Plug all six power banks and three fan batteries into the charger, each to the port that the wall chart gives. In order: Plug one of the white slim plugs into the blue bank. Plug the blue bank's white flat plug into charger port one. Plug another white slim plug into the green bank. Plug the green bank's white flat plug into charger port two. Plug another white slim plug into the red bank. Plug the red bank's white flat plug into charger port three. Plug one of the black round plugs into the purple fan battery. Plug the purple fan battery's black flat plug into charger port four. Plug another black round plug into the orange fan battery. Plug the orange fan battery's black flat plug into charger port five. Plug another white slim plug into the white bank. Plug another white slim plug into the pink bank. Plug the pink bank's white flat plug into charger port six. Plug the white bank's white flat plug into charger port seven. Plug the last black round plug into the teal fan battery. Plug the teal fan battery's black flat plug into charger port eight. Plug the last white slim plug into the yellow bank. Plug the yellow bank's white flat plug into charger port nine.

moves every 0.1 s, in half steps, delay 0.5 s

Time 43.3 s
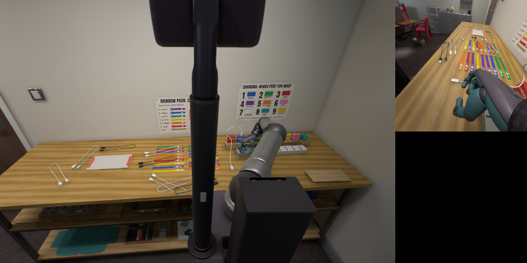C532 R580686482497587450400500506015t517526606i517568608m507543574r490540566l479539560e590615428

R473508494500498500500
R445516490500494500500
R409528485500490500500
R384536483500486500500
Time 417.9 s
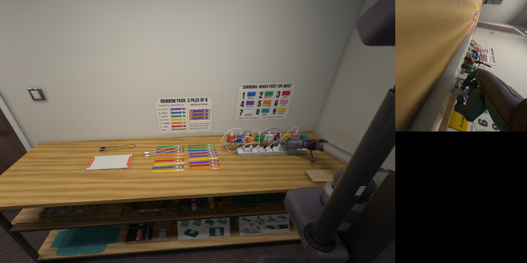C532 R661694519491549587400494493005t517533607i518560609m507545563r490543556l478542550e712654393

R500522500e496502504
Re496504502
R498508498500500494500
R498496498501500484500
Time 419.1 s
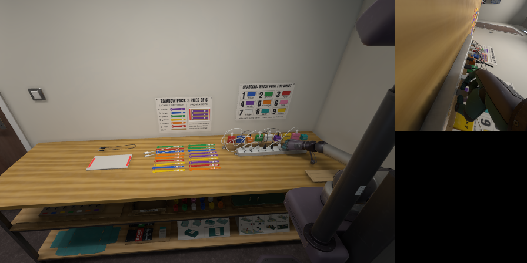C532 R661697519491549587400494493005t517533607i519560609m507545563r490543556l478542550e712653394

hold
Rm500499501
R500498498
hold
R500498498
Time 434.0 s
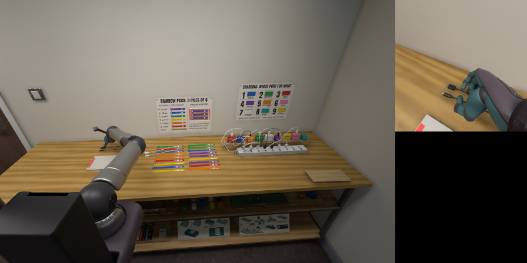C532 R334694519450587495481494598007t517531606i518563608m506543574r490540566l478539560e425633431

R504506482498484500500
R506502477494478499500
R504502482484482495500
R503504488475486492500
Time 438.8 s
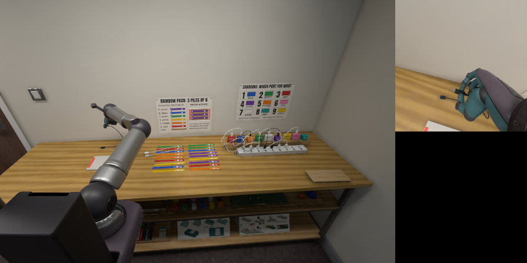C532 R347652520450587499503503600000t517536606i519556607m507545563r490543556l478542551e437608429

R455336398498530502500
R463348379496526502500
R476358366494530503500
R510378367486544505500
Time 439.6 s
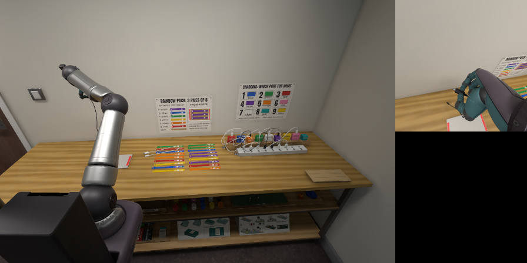C532 R338597502452586518546507589000t518536605i519556607m507545562r490543556l478542551e421574415

R639484433475592532500
R641488433479592534500
R641488433483592538500
R641490433487592539500
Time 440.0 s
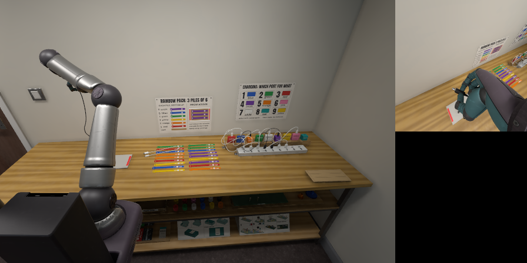C532 R346581484453585525571519567000t518536605i519556607m507545562r490543556l478542551e422561405

R641490433494592541500
R641490433500592540500
R639490433504590540500
R635492436507588537500
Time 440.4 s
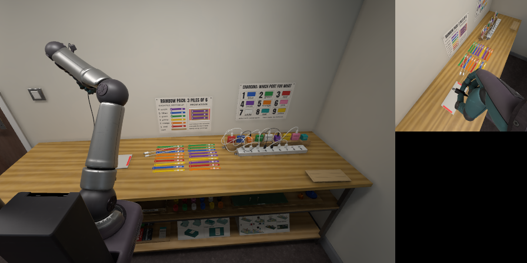C532 R367578474454580538589540522000t518536605i519556607m507545562r490543556l478542551e432554396

R631492438509586537500
R626494445505580534500
R622494453501572532500
R617494461497562532500
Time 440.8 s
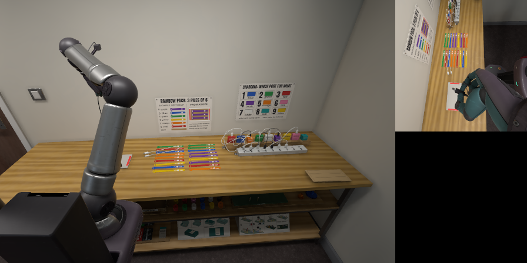C532 R389576465461571558577560478000t518536605i519556608m507545562r490543556l478542551e445548381

R612494468495554533500t502516491
R608494470495550533500t501512493i503487491r500500499
R606494472497546532500t501508496i502491494m500500499r500501499
R606494472501546534500t500506497i501493495
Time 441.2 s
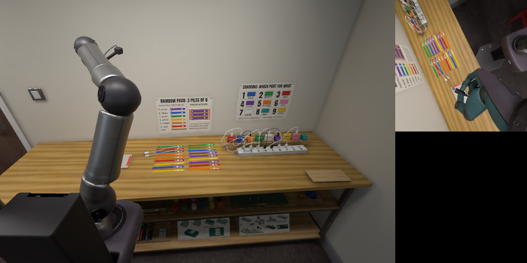C532 R410575456479562575547574452000t518536605i519556608m507545562r490543556l478542551e453544361

R606494474503546534500
R604494473509544531500m500500501e562536454
R604496475511544529500e566544454
R604496473516544527500e576556455
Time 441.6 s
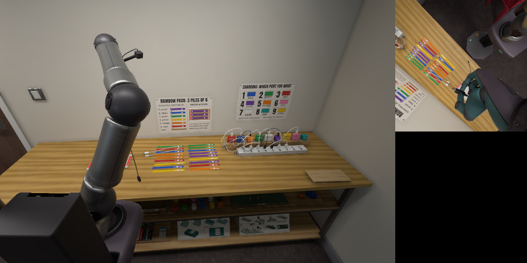C532 R429574451492561578516579440000t518536605i519556607m507545562r490543556l478542551e461545353

R602496473518542524500e570558454
R588496476518538520500e563556458
R571498482516530517500e551550469
R543498488511520509500e535536483
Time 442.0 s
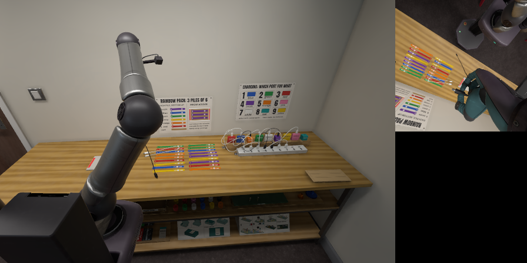C532 R446573448501559581487580442000t517536606i519556607m507545562r490544555l478542551e470550346

R524498494
hold
hold
hold
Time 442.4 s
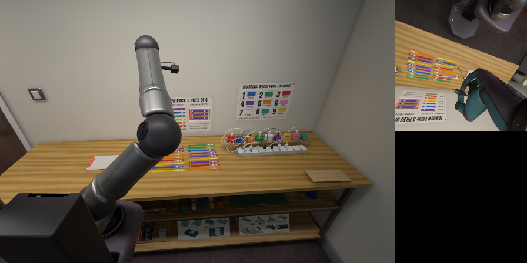C532 R462572444512552585464582455000t518536606i519557607m507545563r490544555l478542551e481559339

hold
hold
R498500498
R496502500
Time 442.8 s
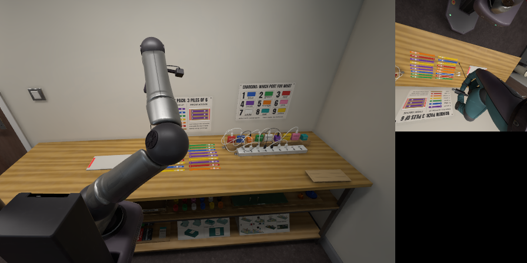C532 R466572443516549586459582460000t518536606i519557607m507545563r490544555l478542551e485563336

hold
hold
hold
R498500498
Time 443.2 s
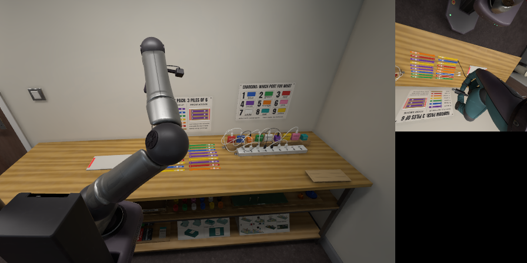C532 R466572443516549586459582460000t518536606i519557607m507545563r490544555l478542551e485563336

hold
hold
hold
hold
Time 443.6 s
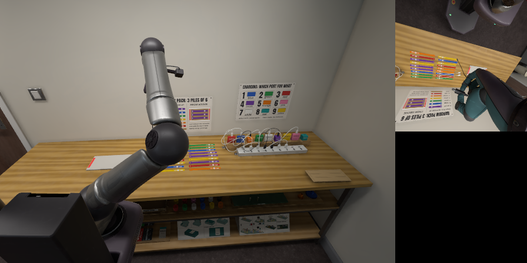C532 R466572443516549586459582460000t518536606i519557607m507545563r490544555l478542551e485563336

B500498500
B500495500
B501489500
B502484500
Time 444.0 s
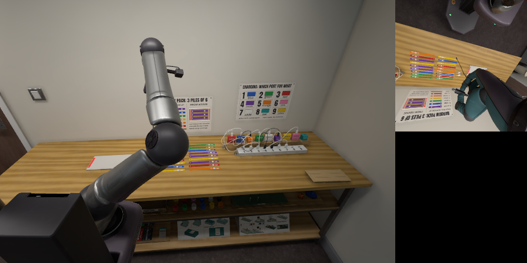C532 R466572443516549586459582460000t518536606i519557607m507545563r490544555l478542551e485563336

B502479500
B502474500
B503469500
B503465500
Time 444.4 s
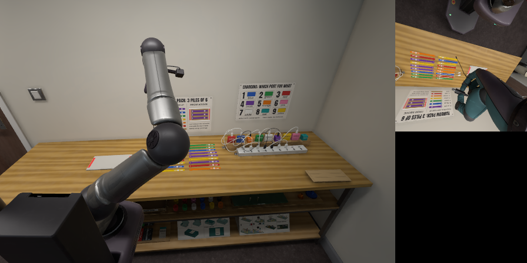C532 R467572443516549586459582460000t518536606i519557607m507545563r490544555l478542551e486563336

B503461500
B504456500
B505452500
B505448500
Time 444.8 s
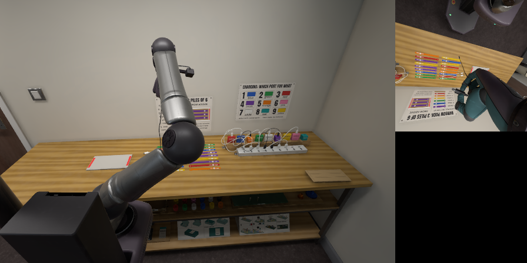C532 R477572444516549586459582460000t518536606i519557607m507545563r490544555l478542551e495563337

B505445500
B505441500
B505438500
B505435501
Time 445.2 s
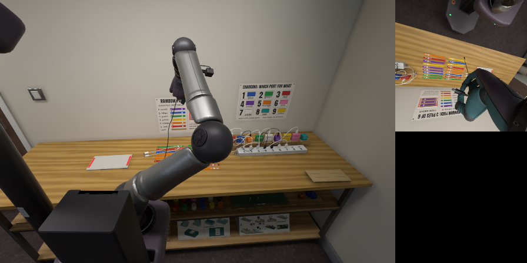C532 R494572445516549586459582460000t518536606i519557607m507545563r490544555l478542551e512563338

B506433501
B506431500
B506429500
B506428500
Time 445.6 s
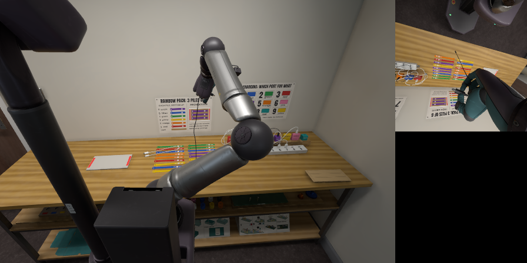C532 R519572448516549586459582460000t518536606i519557607m507545563r490544555l478542551e535563341

B507427500
B507426500
B507425500
B506425500
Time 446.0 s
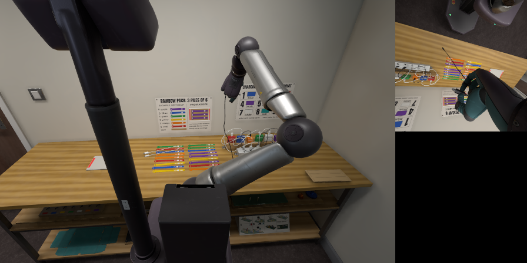C532 R549572450516549586459582460000t518536606i519557607m507545563r490544555l478542551e564563343

B506425500
B507426501
B507427501
B506428500
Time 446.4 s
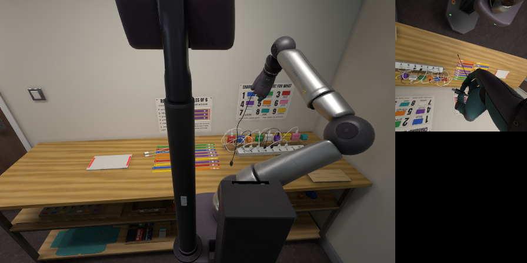C532 R581572453516549586459582460000t518536606i519557607m507545563r490544555l478542551e596563345

B506430500
B506432500
B506434500
B506437500
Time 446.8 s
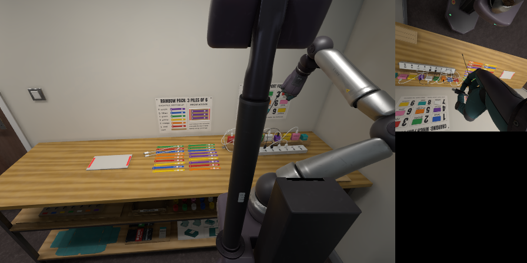C532 R613572455516549586459582460000t518536606i519557607m507545563r490544555l478542551e629563348

B505440500
B505443500
B505446500
B504450500
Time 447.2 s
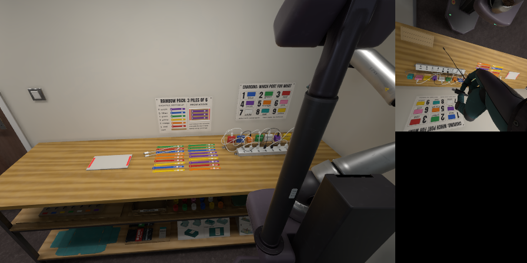C532 R643572458516549586459582460000t518536606i519557607m507545563r490544555l478542551e659563351

B504454500
B504458500
B504463500
B503467500
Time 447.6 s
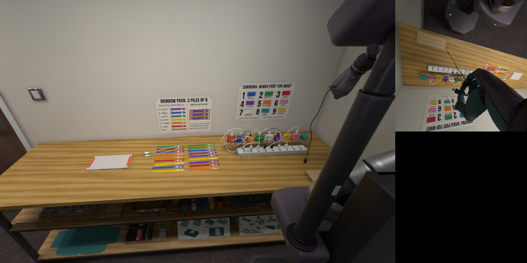C532 R669572460516549586459582460000t518536606i519557607m507545563r490544555l478542551e686563353

B502472500
B502477500
B502482500
B501487500
